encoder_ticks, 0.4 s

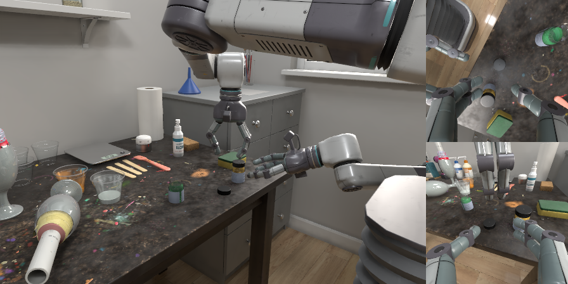R joints 3 26 -50 122 -39 -47 145, 506 -42 77, 88 29 -37, 32 -95 0, 56, tips 0 -38 145, 12 36 147, -12 36 146. L joints 109 12 -113 71 -74 73 82, 583 -11 124, 0 0 -100, 89 46 0, 48, tips 0 33 145, 12 -32 146, -12 -32 146. Torso joints 215. Camera 87 656 404, 61 -73 -29, -76 -64 2
2085,2346,1477,3435,1605,1518,3703,56,0,-38,145,12,36,147,-12,36,146,3287,2189,759,2859,1208,2881,2983,48,0,33,145,12,-32,146,-12,-32,146,215

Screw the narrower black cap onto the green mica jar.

2084,2345,1477,3433,1604,1519,3704,56,0,-38,145,12,36,147,-12,36,147,3280,2199,701,2876,1221,2822,3398,49,0,34,145,12,-32,146,-12,-32,146,216
